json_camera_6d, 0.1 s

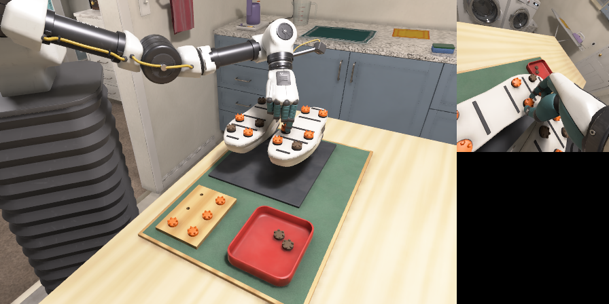R 151 -72 856, 4 83 55, -1 55 -83, 10, tips 17 29 124, 16 62 126, 6 45 63, -10 43 56, -22 42 51. Base. Camera 1445, -4 -83 -56
{"arm": {"position": [0.151, -0.072, 0.856], "rotation": [0.999, -0.031, -0.028, -0.006, 0.555, -0.832], "gripper": 0.010, "thumb": [0.017, 0.029, 0.124], "index": [0.016, 0.062, 0.126], "middle": [0.006, 0.045, 0.063], "ring": [-0.010, 0.043, 0.056], "little": [-0.022, 0.042, 0.051]}, "base": [0.000, 0.000, 0.000]}

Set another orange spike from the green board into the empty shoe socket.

{"arm": {"position": [0.151, -0.073, 0.856], "rotation": [0.999, -0.044, 0.006, 0.029, 0.559, -0.829], "gripper": 0.000, "thumb": [0.017, 0.030, 0.124], "index": [0.016, 0.061, 0.126], "middle": [0.006, 0.045, 0.063], "ring": [-0.010, 0.043, 0.057], "little": [-0.021, 0.042, 0.051]}, "base": [0.000, 0.000, 0.000]}
